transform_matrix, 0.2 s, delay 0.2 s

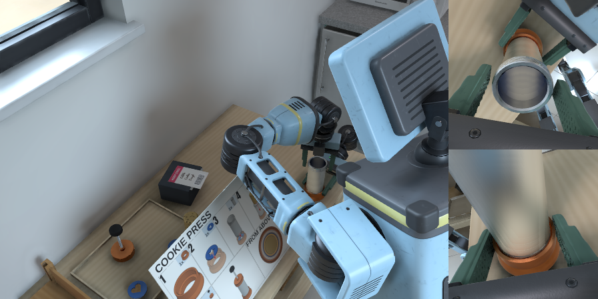R 448 -8 27, -36 84 -40, 92 40 0, 64. L 447 -5 134, 1 0 -100, -67 -74 0, 70. Base. Camera -350 642 1130, 68 -28 -68, -43 -90 -5
right matrix: -0.162 0.917 -0.364 0.448 0.363 0.398 0.842 -0.008 0.918 0.004 -0.397 0.027; gripper: 0.064
left matrix: 0.741 -0.671 0.005 0.447 -0.671 -0.741 -0.005 -0.005 0.007 0.000 -1.000 0.134; gripper: 0.070
base: 0.000 0.000 0.000

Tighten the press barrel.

right matrix: -0.160 0.918 -0.364 0.448 0.361 0.398 0.844 -0.008 0.919 0.004 -0.394 0.027; gripper: 0.054
left matrix: 0.984 0.176 0.001 0.447 0.176 -0.984 -0.003 -0.006 0.001 0.003 -1.000 0.134
